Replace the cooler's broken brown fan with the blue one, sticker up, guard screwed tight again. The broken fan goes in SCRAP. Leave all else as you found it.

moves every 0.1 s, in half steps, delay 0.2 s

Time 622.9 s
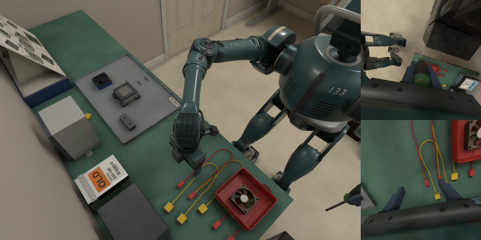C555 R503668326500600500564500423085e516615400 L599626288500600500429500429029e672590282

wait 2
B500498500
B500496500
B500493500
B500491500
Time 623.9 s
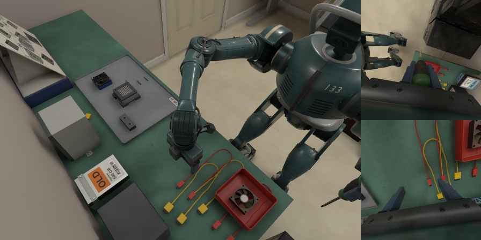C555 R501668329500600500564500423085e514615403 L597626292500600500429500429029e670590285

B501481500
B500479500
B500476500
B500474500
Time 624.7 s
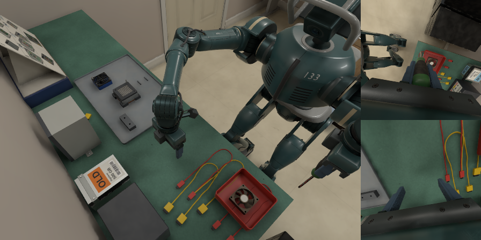C555 R489668342500600500564500423085e502615417 L585626305500600500429500429029e657590300

B501467500
B500466500
B500465500
B500464500
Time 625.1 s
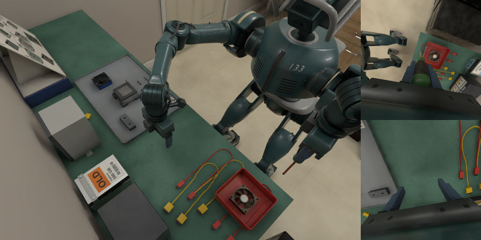C555 R479668354500600500564500423085e493615427 L575626316500600500429500429029e648590310

B501462500
B501462500
B500461500
B500461500
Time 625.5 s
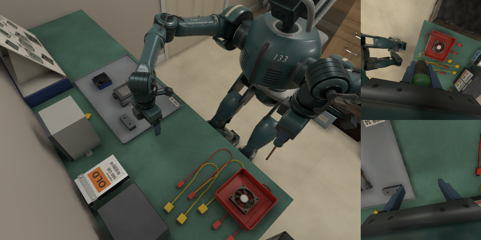C555 R469668366500600500564500423085e482615440 L565626328500600500429500429029e638590322

B501460500
B501460500
B500460500
B500460501
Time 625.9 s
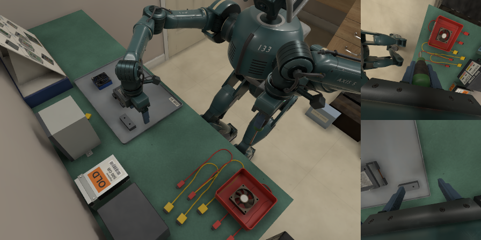C555 R458668379500600500564500423085e471615453 L554626342500600500429500429029e627590335

B501461501
B501461500
B500460500
B500462500
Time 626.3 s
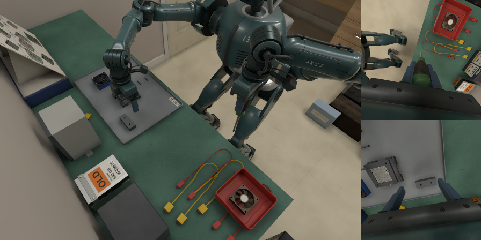C555 R446668392500600500564500423085e460615466 L543626355500600500429500429029e616590349

B501462500
B501463500
B500464500
B500465500
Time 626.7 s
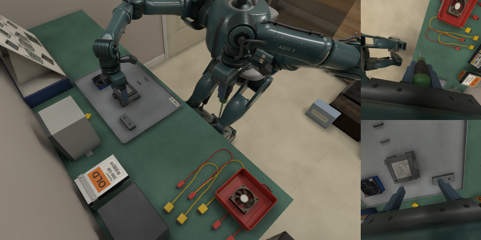C555 R435668405500600500564500423085e448615479 L532626368500600500429500429029e604590362

B501466500
B501467500
B500469500
B500471501
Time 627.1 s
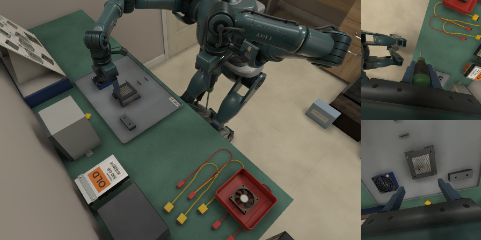C555 R425668417500600500564500423085e438615491 L521626380500600500429500429029e594590374

B500472501
B501473500
B501475500
B500477500
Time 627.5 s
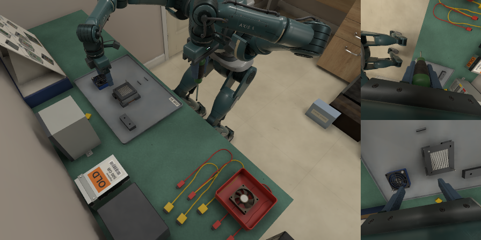C555 R418668426500600500564500423085e430615500 L514626388500600500429500429029e586590384

R500500500 B500480500
B500482500
B500483500
B500485500
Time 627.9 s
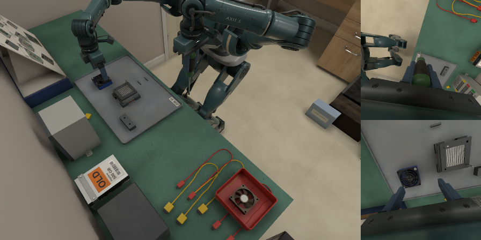C555 R410668434500600500564500423085e423615508 L507626397500600500429500429029e579590391

B500488500
B500490500
B500492500
B500494500
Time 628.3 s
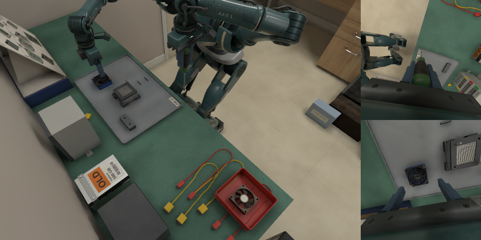C555 R406668439500600500564500423085e419615513 L502626402500600500429500429029e575590396

B500496500
hold
hold
R500502500500500500497
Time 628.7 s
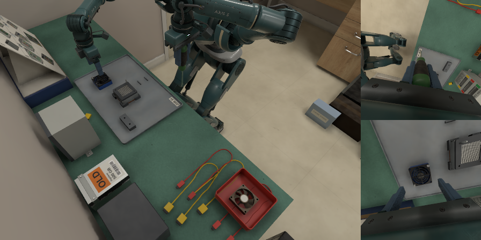C555 R404668442500600500564500423085e417615515 L500626404500600500429500429029e573590399

R500510500
R500524500
R503540501
R503550501
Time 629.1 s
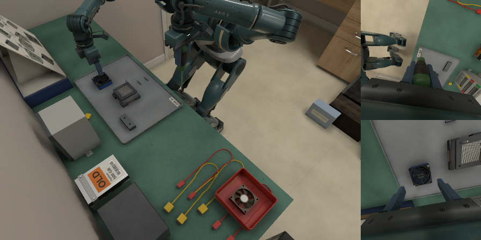C555 R404669442500600500564500423082e417616515 L500626404500600500429500429029e573590399

R502550499
R502544499
R500540500
R498538501
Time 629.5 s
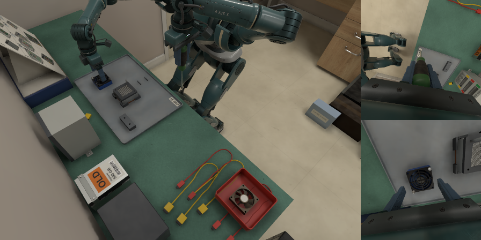C555 R404679442500600500564500423082e415620516 L500626404500600500429500429029e573590399

R500532500
R501526502
R500514500
hold
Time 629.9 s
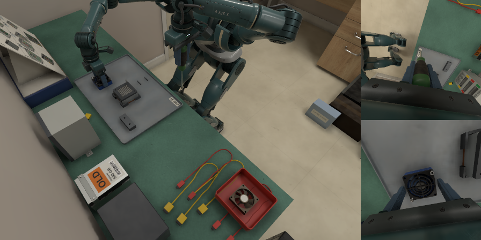C555 R404687442500600500564500423082e415624516 L500626404500600500429500429029e573590399

hold
R500500500500500500494
hold
R500500500500500500494
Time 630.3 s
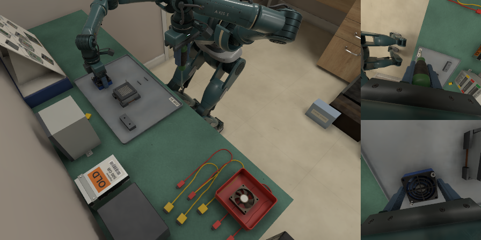C555 R404689442500600500564500423082e415625515 L500626404500600500429500429029e573590399

hold
R500500500500500500494
hold
R500500500500500500494
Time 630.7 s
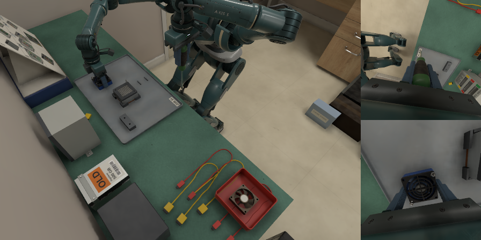C555 R404689442500600500564500423072e415625515 L500626404500600500429500429029e573590399

hold
hold
hold
R500488500
R502472499
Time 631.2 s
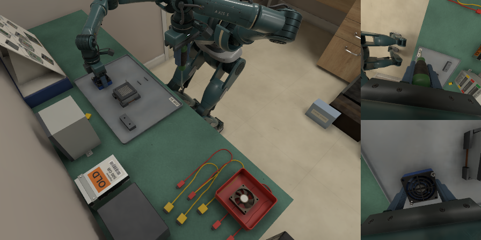C555 R404689442500600500564500423070e415625515 L500626405500600500429500429029e573590399

R510454493
R521442488
R535436477
R548436466
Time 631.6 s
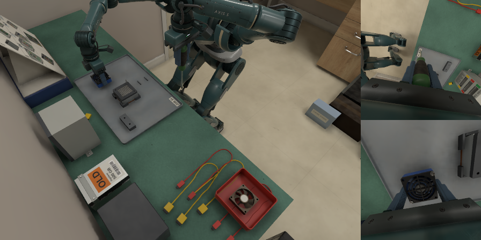C555 R405683441500600500564500423070e415623515 L500626405500600500429500429029e573590399

R555444463
R558456459
R561474456
R564492454e537488456
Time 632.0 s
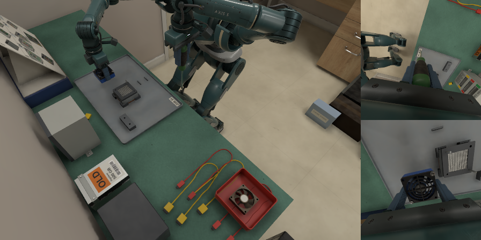C555 R415670435500600500564500423070e420616509 L500626404500600500429500429029e573590399

R566498453
R562500457
R549506468
R530512479
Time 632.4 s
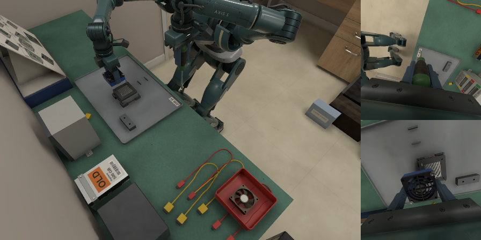C555 R428667425500600500564500423070e428614499 L500626404500600500429500429029e573590399

R513518490
R505520496
R502512499
R500504500
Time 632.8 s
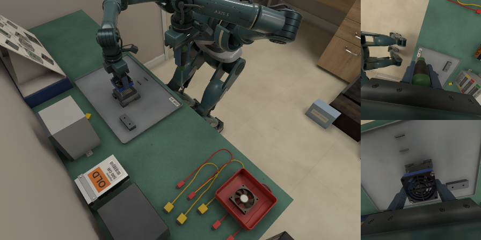C555 R436669419500600500564500423070e432615494 L500626404500600500429500429029e573590399

hold
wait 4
R499500503
hold
R498498501
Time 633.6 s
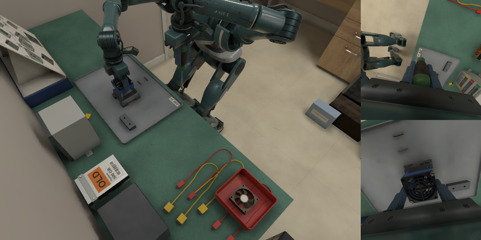C555 R436671419500600500564500423070e432616494 L500626404500600500429500429029e573590399

hold
hold
hold
R502502499
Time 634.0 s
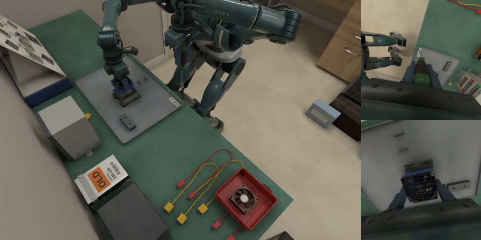C555 R436671419500600500564500423070e432616494 L500626404500600500429500429029e573590399

R502504499
R502504499
R502504499
R500504500
R500506500
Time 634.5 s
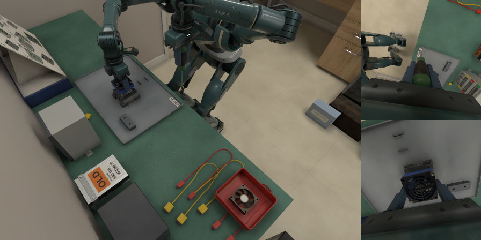C555 R436671419500600500564500423070e432616494 L500626404500600500429500429029e573590399

R500508500
R500508500
R500508500
R500510500
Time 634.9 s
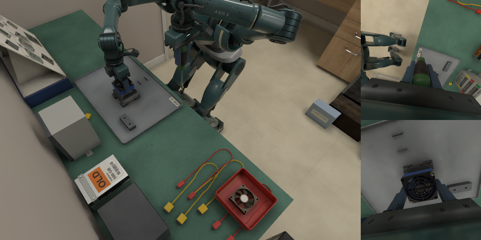C555 R436673419500600500564500423070e432617494 L500626404500600500429500429029e573590399

R500512500
R500512500
R500510500
R500510500
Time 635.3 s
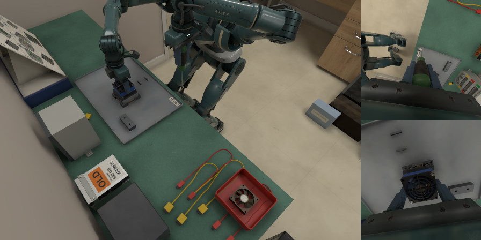C555 R436675419500600500564500423070e431618494 L500626404500600500429500429029e573590399

R500510500
R500508500
R503506501
R501504502
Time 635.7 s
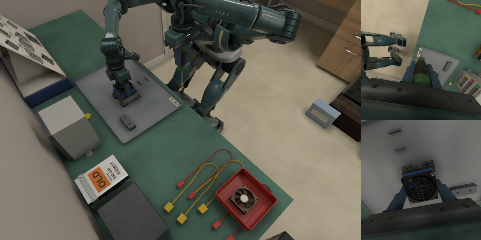C555 R436677419500600500564500423071e431619494 L500626404500600500429500429029e573590399

R501504502
R501504502500500500494
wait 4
R500500500
hold
hold
hold
R500500500500500500513
hold
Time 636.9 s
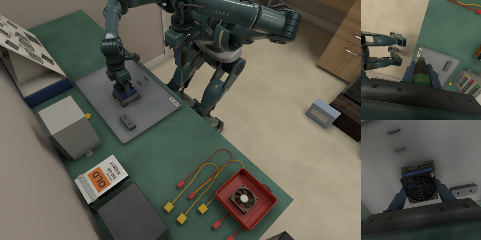C555 R436678419500600500564500423070e431620494 L500626405500600500429500429029e573590399

hold
hold
R500496500
R501486502
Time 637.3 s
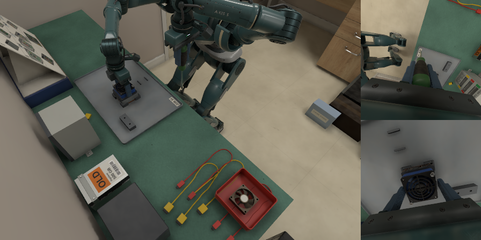C555 R436678419500600500564500423083e431620494 L500626404500600500429500429029e573590399

R501470502
R502450504499504498500
R503444512498512492500
R504450527499526483500
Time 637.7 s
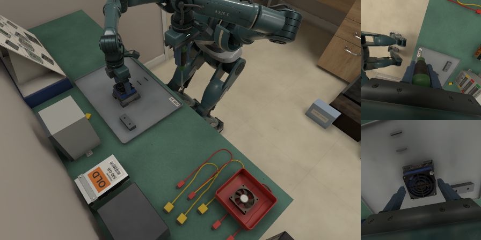C555 R436674420500600500564500423083e431618494 L500626404500600500429500429029e573590399

R506462541500538476500 L495500503
R506466546499546474500 L485502505500498500500
R507466548498548472494 L467504509500496500500
R507466548497548470500 L448506516500494500500
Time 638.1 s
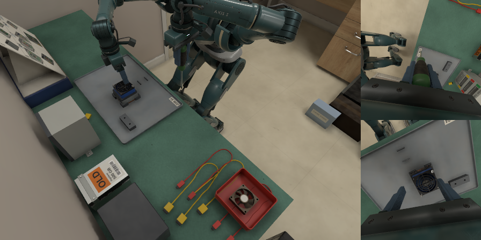C555 R437663426513599497544491411083e427614501 L499626405500600500430500429029e573590399

R506464546497548470494 L434506520500494500500
R506464546498546472494 L428508521500494500500
R507466543500546471494e473496573 L428508521500492500500
R505464544499548470494 L428508521500492500500
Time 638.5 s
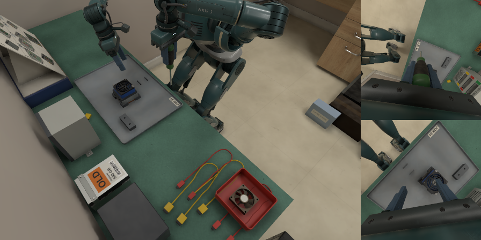C555 R439655436531594486507484402071e417613516 L487627408500600500433500426029e563587400

R503464543498546472494 L428508521498492501500e435484522
R505462542498546472494 L428508521499492503500e433486523
R504462545498546472494 L428508521501492502500e433494523
R501464544498546472494 L428510521500492500500
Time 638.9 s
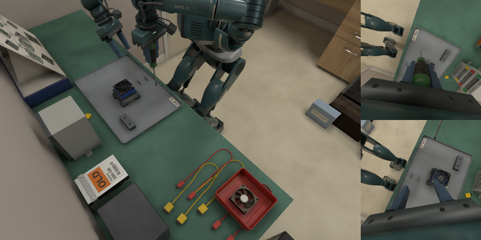C555 R440647446542586472468485406059e412613533 L471629413500600500437500422029e548583403

R502464541498546472494 L428510521500492500500
R501466539499544474496 L431508522498494501500
R500472533499536479500 L438506518498494501500
R500480522499524485500 L453504513
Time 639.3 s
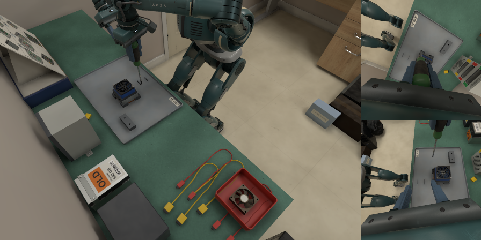C555 R440640455546576454435493424049e410614551 L456631418500600500442501418029e532583409

R500488513499514489500 L472504507501496502500
L490502502
L498500501500500500500
hold
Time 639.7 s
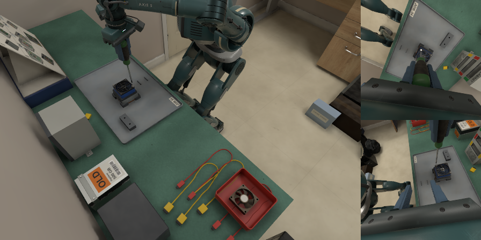C555 R440636460545571446423500436049e411615561 L447633420500600500445500416029e522585413

hold
hold
L502506499
L504514498
L504516498
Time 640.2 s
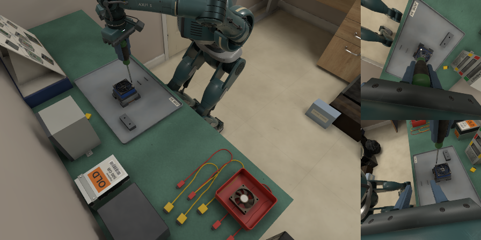C555 R440636460546571446423500436049e411615562 L447633421500600500445500417029e521585413

L502514499
L500510500
L500510500
L500510500e501498502
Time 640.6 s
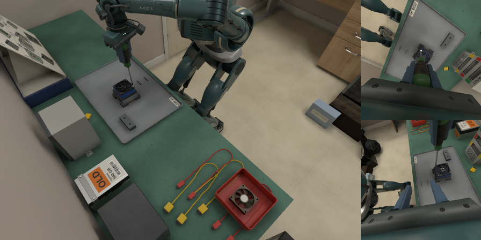C555 R440636460546571446423500436049e411615562 L447636420500600500445500417029e522586412

L500510500500506500500e500498500
L501510502502538499500e498508492
L500510500502568499500e498516486
L500508500502552499500
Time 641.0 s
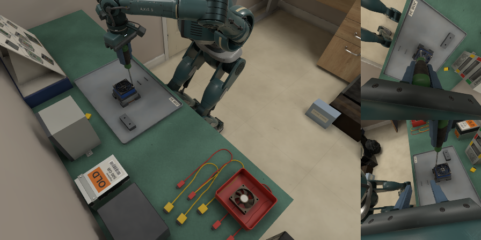C555 R440636460546571446423500436049e411615562 L447637420500600499443499418029e522586412

hold
hold
hold
L501506502499542498500
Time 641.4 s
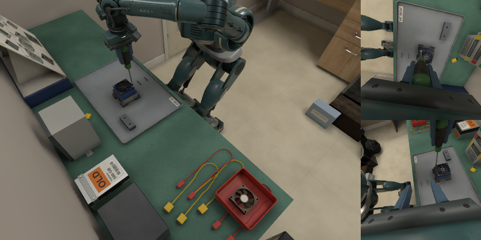C555 R440636460546571446423500436049e411615562 L447637420500600500420500440029e522587410

L501506502499586498500
L502506499500608500500e497522484
L502506499502614499500
L502506499499620498500
